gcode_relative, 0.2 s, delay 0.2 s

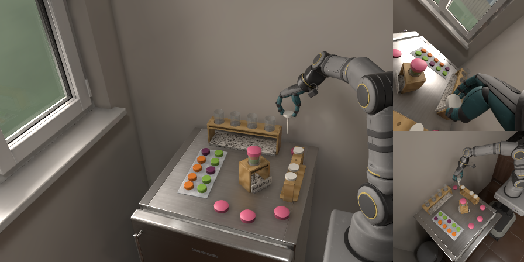R 364 -349 241, -1 1 -100, 99 -17 -1, 29, tips 13 17 104, 18 59 105, 3 60 106. Base. Camera 179 749 906, 37 -75 -55, -92 -39 -8

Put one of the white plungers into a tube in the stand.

G91 G1 X28.5 Y-31.3 Z1.2 A0.1 B0.1 C-4.3 S14.4
